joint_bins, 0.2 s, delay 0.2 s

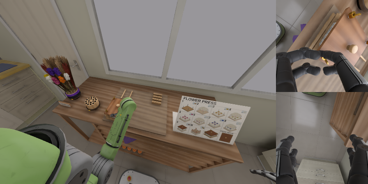R joints 66 -26 95 47 115 154 36, 236 -553 153, 0 0 -100, 98 22 0, 126, tips 18 -74 147, 18 74 147, -18 74 147, -18 -74 147. L joints -7 -35 72 78 24 -132 -95, 454 247 105, 20 37 -91, 75 54 38, 0, tips 0 -5 144, 18 -11 108, -18 -11 108, -18 11 109. Torso joints 761. Base. Camera 110 19 752, 69 18 -70, 25 -97 0

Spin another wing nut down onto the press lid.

128 128 128 128 128 128 128 255 128 128 128 128 128 128 128 128 128 128 128 128 130 137 126 121 127 130 126 0 128 130 129 128 128 128 128 128 128 128 128 128 128 128 128 128
